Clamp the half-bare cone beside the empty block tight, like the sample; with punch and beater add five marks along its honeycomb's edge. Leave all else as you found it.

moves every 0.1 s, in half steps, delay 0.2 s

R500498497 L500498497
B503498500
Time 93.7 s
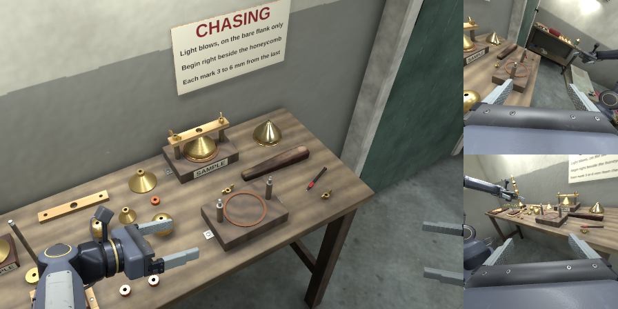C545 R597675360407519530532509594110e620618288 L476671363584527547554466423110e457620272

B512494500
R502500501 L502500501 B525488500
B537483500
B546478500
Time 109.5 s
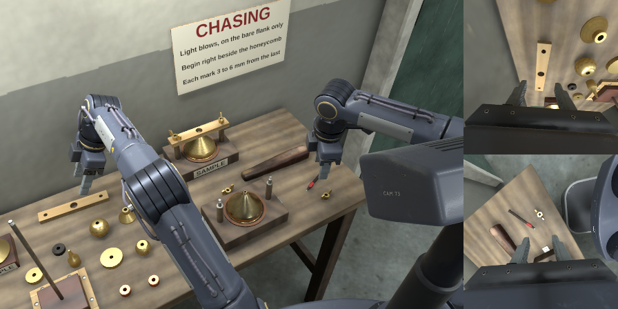C545 R556684421504600508511507401044e618620372 L402696416461590480545500411055e467633361

R528548507493440502500
R522536505493452502500
R516524503496470502500
R507512501499484502500
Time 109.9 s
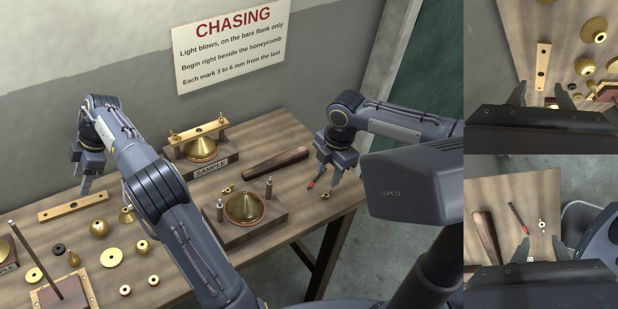C545 R562694423501600503555502417044e623622374 L403695416461590480545500411055e467633361

R503504500500494500500
R501498498
hold
hold
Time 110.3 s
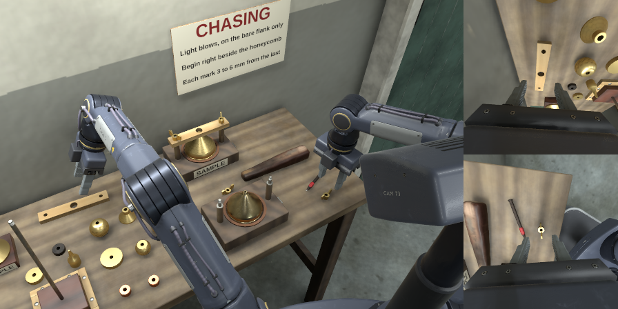C545 R564698424500600500567501426044e624622375 L403695416461590480545500411055e467633361

R501510498 L498504496
R504526498 L495516493
R504546498 L488534490
R501564498 L482550488
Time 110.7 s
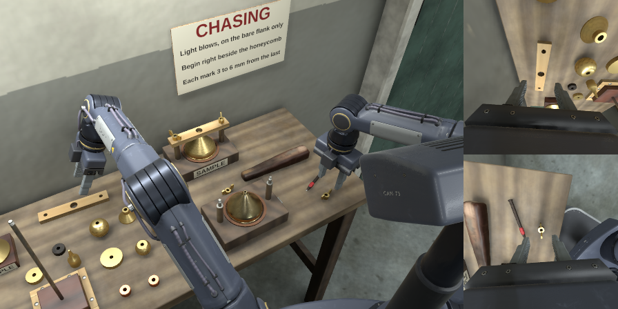C545 R564699424500600501567501426044e624622375 L402696416461590480545500411055e467633361

R501562498498500499500 L477558487
R503544500 L477556487
R501524498 L480544486502500501500
R501506498 L489528491
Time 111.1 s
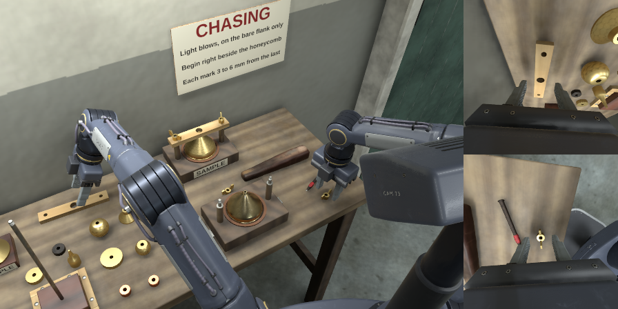C545 R565711423500600500567500426044e623624379 L398706414461590480545500411055e465636362

L494512495
hold
hold
R501498498502500501460 L503496500500500500460
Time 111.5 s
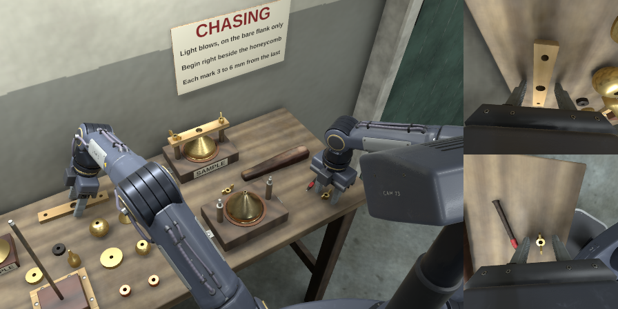C545 R565714423500600500567499426044e622625380 L395714412461590481545500411055e463637363

R501500498502500501460 L503496500500500500460
R501500498500500500460 L501498498500502500460
R501498498500500500461 L501498498500502500465
R501498498
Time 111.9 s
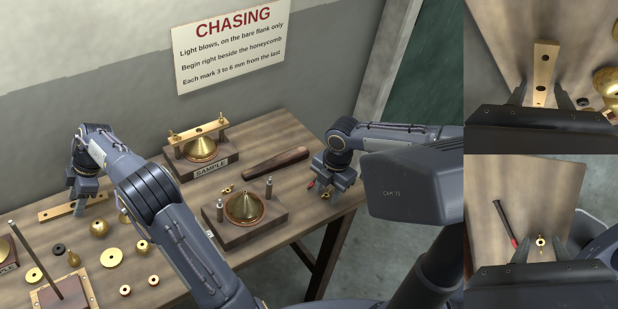C545 R565714423500600500567500426039e623625380 L395714412461590480545500411046e463637363

hold
hold
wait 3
L501484498
L504470498
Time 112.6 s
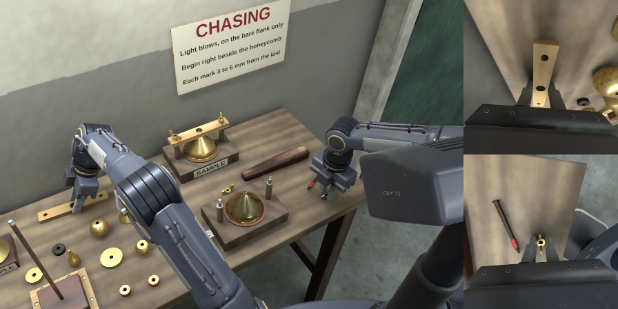C545 R565714423500600500567500426016e623625380 L395714412460590481544500410029e463637363

L514454498500510497500
L527442499496526492500
L544438500494542485500
L556444501491556480500
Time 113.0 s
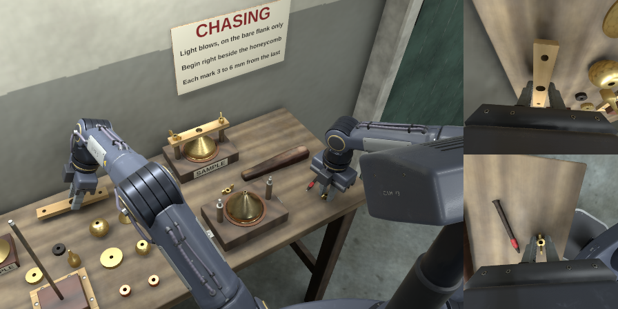C545 R565714423500600500567500426016e623625380 L396708412461590482542500409029e464635361

L560448499489560478500
L562446499490562477500
L562450499490562477500
L564454497490562477500
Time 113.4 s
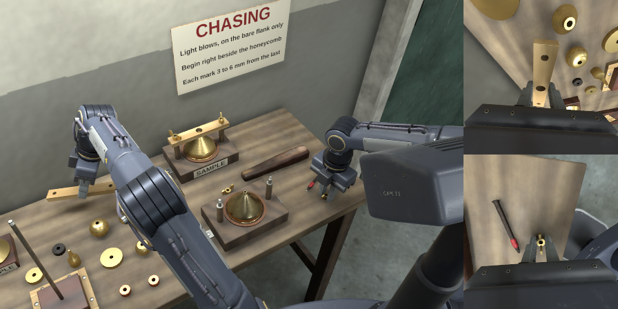C545 R565714423500600500567500426016e623625380 L407696412468594490503491400029e467629352

L568458498490562477500
L571462498492562478500
L571468498498564480500
L574476498503566484500
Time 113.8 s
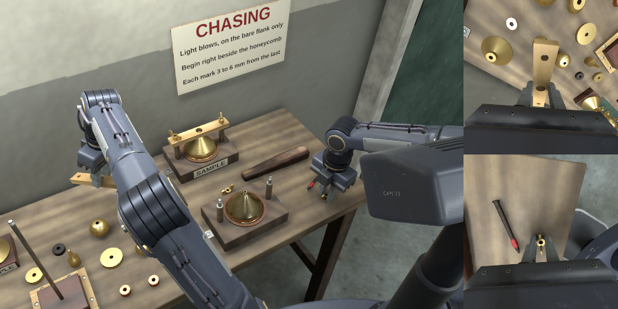C545 R565714423500600500567500426016e623625380 L421686412482598496456488411029e469626345

L577482498507566485500
L581488498507566485500
L582494500508564486500
L582498500508564486500
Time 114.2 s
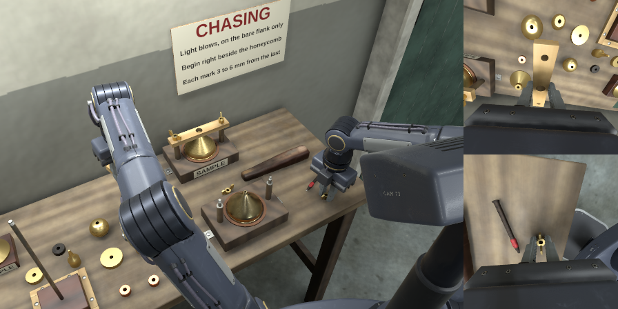C545 R565714423500600500567500426016e623625380 L437681412494600503418497443029e472622338

L582498497508566486500
L582498497510564488500
L584498498516564490500
L582498500519564492500
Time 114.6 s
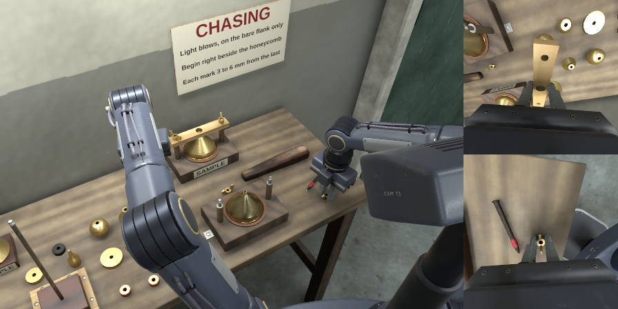C545 R565714423500600500567500426016e623625380 L454680412507599509401508488029e474620332

L582496500522562495500
L582496500525562494500
L582496497525562494500
L584496498525562494500
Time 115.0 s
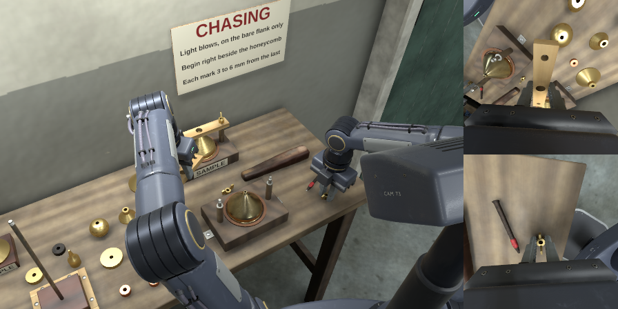C545 R565714423500600500567500426016e623625380 L472680412519597516408512537029e477619326

L582498497525562494500
L575498496524558496500
L548496498515536497500
hold
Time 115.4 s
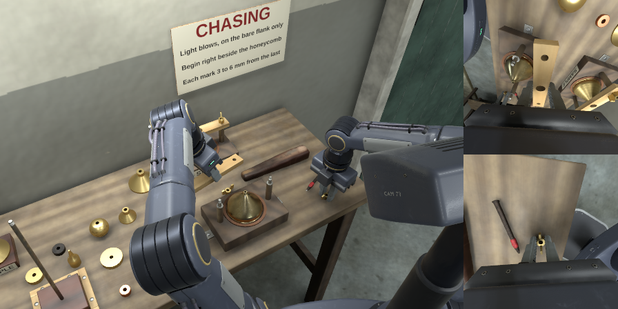C545 R565714423500600500567500426016e623625380 L490680412532592522435504576029e480618321

L501498498
L500500497500500500500
hold
hold
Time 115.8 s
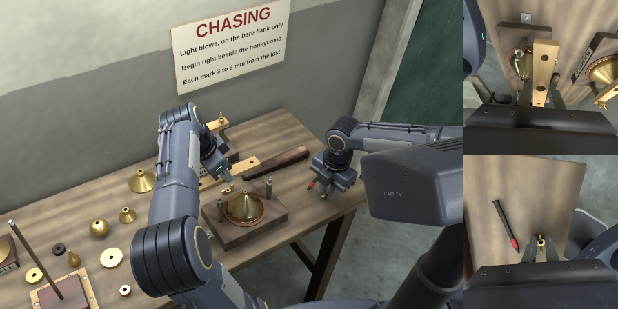C545 R565714423500600500567500426016e623625380 L496680412537590523448500586029e480618321

L511498493
L524498486
L540498476
L552500470500502500500
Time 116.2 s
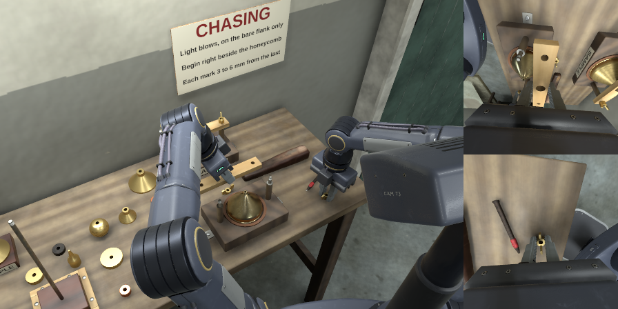C545 R565714423500600500567500426016e623625380 L498680411537590523449500586029e480618320

L545506472
L529510483
L515508491
hold
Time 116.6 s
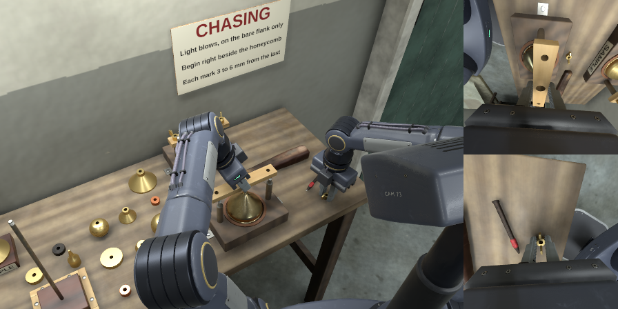C545 R565714423500600500567500426016e623625380 L507681406537590522449500586029e482618315

L500498497
hold
hold
hold
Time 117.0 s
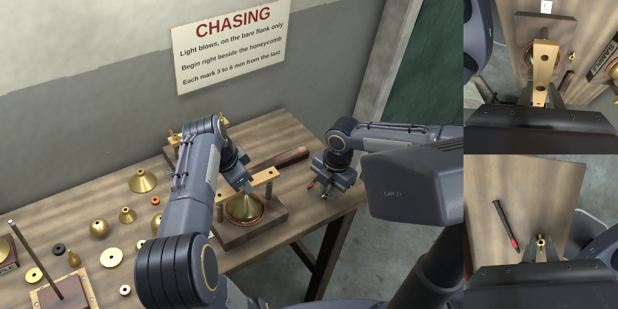C545 R565714423500600500567500426016e623625380 L508681405538590522449500586029e482618315

L501502498
L501506498
L501510498
L501510498
L501510498501500498500
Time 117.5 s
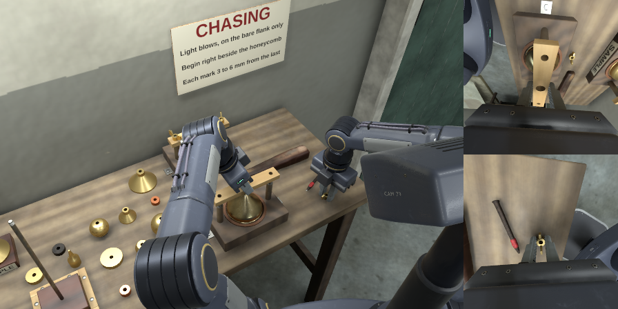C545 R565714423500600500567500426016e623625380 L508683405538590522449500586029e482618315

L501510498
L501510498
L500508500
L500508500500500500500
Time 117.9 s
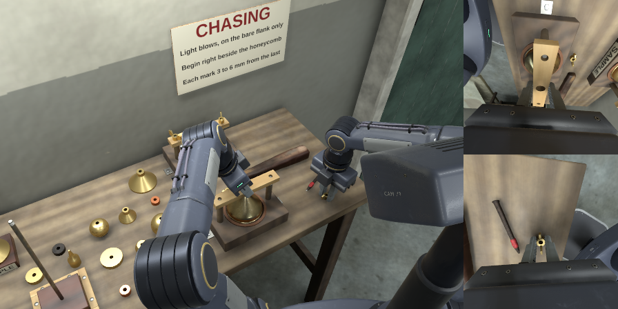C545 R565714423500600500567500426016e623625380 L508685405538590523449500586029e482618315

L500510497
L500510497
L501506498
L501502498
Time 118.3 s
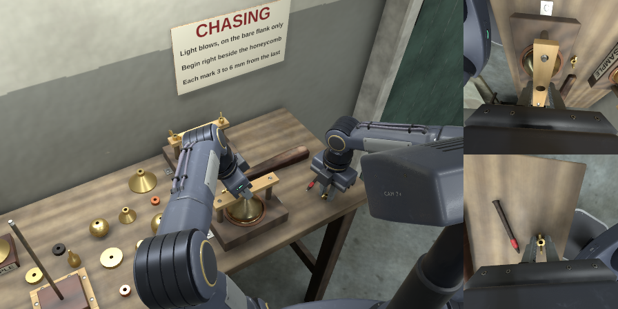C545 R565714423500600500567500426016e623625380 L508688405538590522449500586029e482618316

hold
hold
L501498498
hold
hold
hold
L501498498500500500517
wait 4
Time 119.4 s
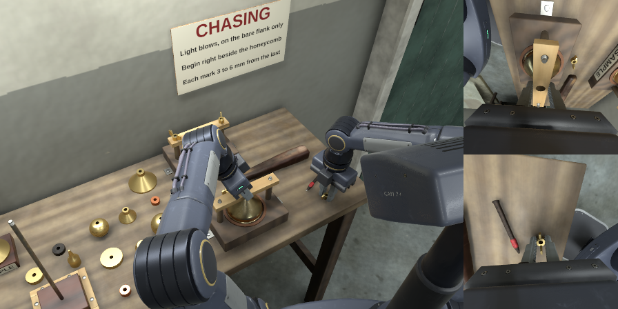C545 R565714423500600500567500426016e623625380 L508688406538590522449500586034e482618316

hold
R501498498
R501488498 L500490497
R500476497 L500476497
R491458495500508500500 L489456494497500503500
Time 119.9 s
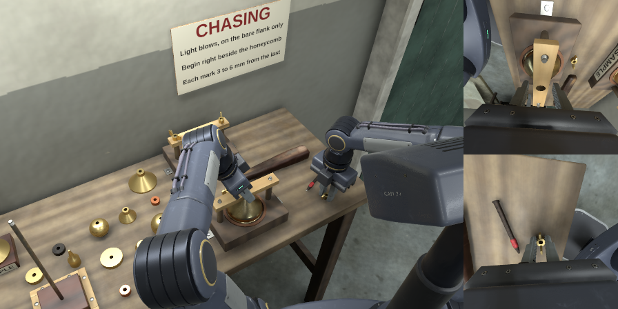C545 R565714423500600500567500426016e623625380 L508688405538590522449500586046e482618316

R479444494500518500500 L476442488494500508497
R461440491500534500500 L451454478487502513500
R443442488500550500500 L427476469483502517500
R433442484500560500500 L412500465482500519500
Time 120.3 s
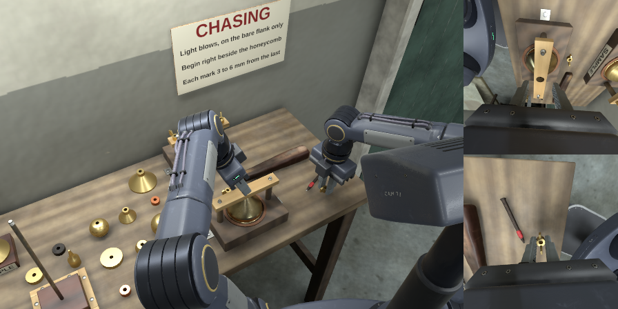C545 R561704423500600500559500420016e622623378 L504678404535592519449501586046e482618314

R430440482500562500500 L406514460481500521500
R431440483500562500500 L402524459481502521490
R431442483500562500500 L403526461481502521485
R430440485500562500500 L408528461481500521500
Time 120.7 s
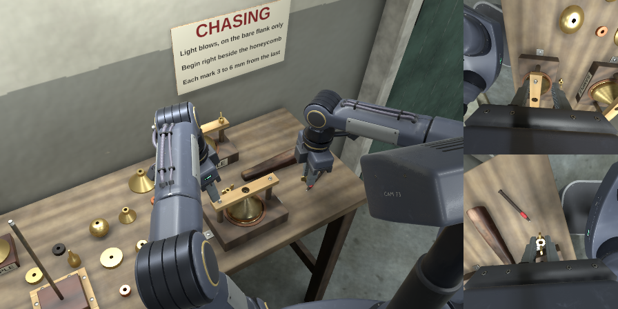C545 R547691420500600500520500402016e614622378 L485679396522597506450506586037e482618315

R433442484500560500500 L418524465483500517500
R439446484500556500500 L440516475487502513500
R444450486502550501500 L464510484492500509500
R459464490502538501500 L483504492
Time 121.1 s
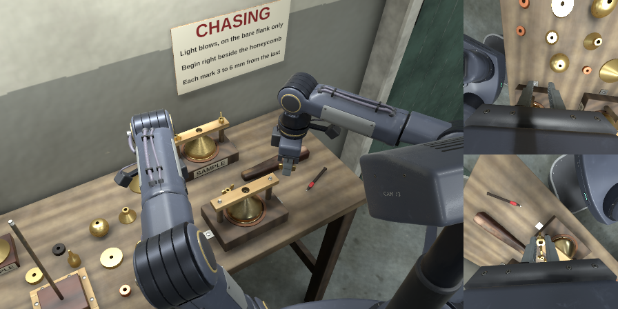C545 R532679416501600500474500403016e601622378 L466684389509599493449511586028e482618317

R475478493499524502500 L497500495500500503497
R493488497 L503498500500500500497
R500496497500502500500 L503498500500500500500
R501498498
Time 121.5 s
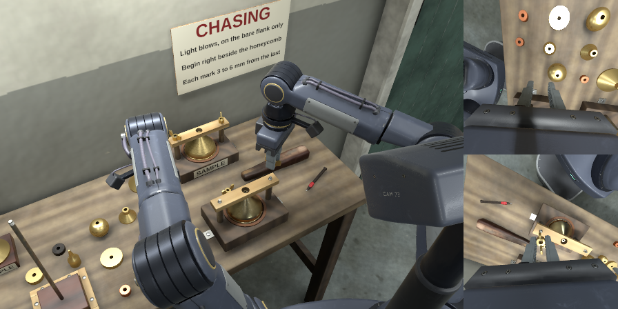C545 R524672415500600500451500413016e592624378 L462686387506599491449511585028e481618318

hold
hold
L503498500500500500497
L503498500500500500497
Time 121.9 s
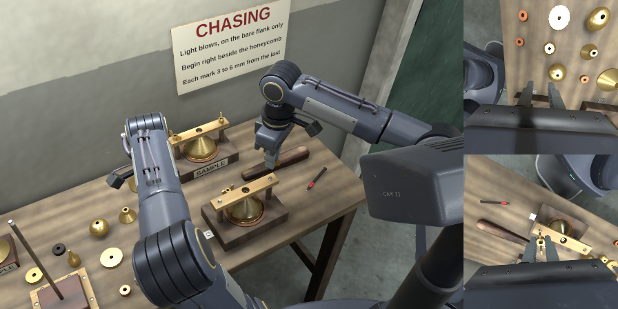C545 R523672415501600500451500413016e591624378 L462686387506599491449511585028e481618318

hold
hold
R504506498
R503516500
R503528500502500501500
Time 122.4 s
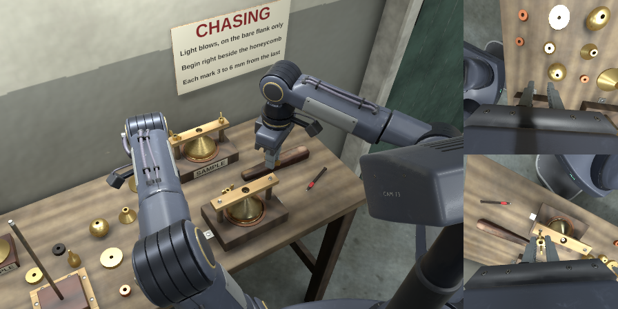C545 R524672415501600500451500413016e591624378 L462686387506599491449511585025e481618318

R501538498
R501538498
R503534500
R503526500
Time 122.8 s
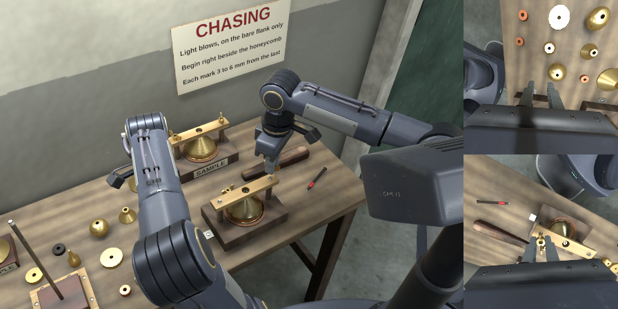C545 R524678415500600500451500413016e593624378 L462686387506599491449511585025e481618318

R501514498500508503500
R501506498499542502500
R501502498500580500500
R503500500500598500500
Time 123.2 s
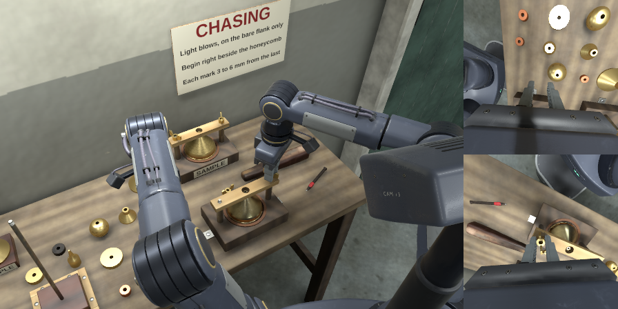C545 R524684415500600500449500414016e593624378 L462686387506599491449511585025e481618318

R501500498500600500500
R501500498500600500500
R501500498500600500500
R503500500500600500500
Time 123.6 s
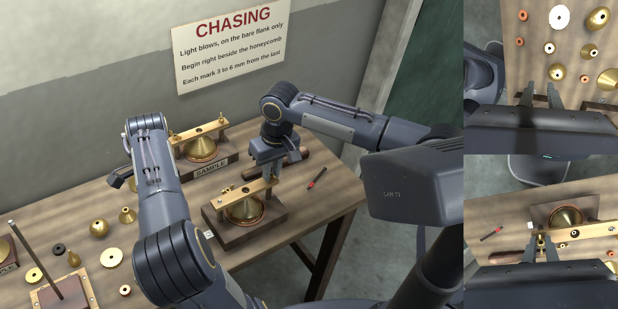C545 R524684415500600500407500463016e591622375 L462686387506599491449511585025e481618318

R503500500500602500500
R503500500500602500500
R501500498500600500500
R503500500500600500500
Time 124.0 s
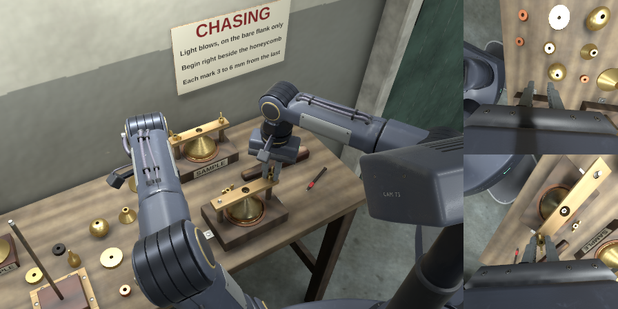C545 R523684415500600500407500537016e589621371 L462686387506599491449511585025e481618318

R503500500502594501500
R503496500502558501500
R503492500500520500500
hold
